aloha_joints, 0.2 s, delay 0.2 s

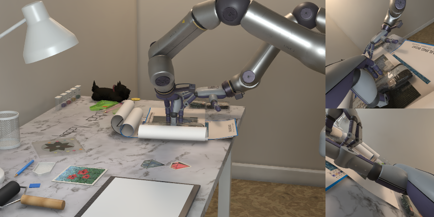R joints -28 75 84 -3 -30 -17, 641 167 726, 33 29 -90, 69 58 44, 98, tips 134 1 35, 29 116 137, 6 116 138, -21 151 116. L joints 25 46 77 34 49 -102, 540 363 762, 2 -11 -99, -59 80 -10, 56, tips 16 -15 137, 26 -88 138, 5 -87 138, -15 -88 134. Camera -645 1591 1284, 69 -68 -26, -70 -71 0
[0.431, 0.801, 1.343, 0.588, 0.847, -1.784, 0.53, 0.016, -0.015, 0.137, 0.026, -0.088, 0.138, 0.005, -0.087, 0.138, -0.015, -0.088, 0.134, -0.487, 1.306, 1.459, -0.058, -0.516, -0.305, 0.93, 0.134, 0.001, 0.035, 0.029, 0.116, 0.137, 0.006, 0.116, 0.138, -0.021, 0.151, 0.116]

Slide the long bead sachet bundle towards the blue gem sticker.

[0.357, 0.737, 1.359, 0.440, 0.844, -1.599, 0.53, 0.017, -0.015, 0.137, 0.025, -0.088, 0.138, 0.005, -0.088, 0.137, -0.015, -0.088, 0.134, -0.486, 1.312, 1.448, -0.049, -0.486, -0.309, 0.78, 0.134, 0.001, 0.035, 0.028, 0.115, 0.137, 0.005, 0.108, 0.140, -0.021, 0.151, 0.116]
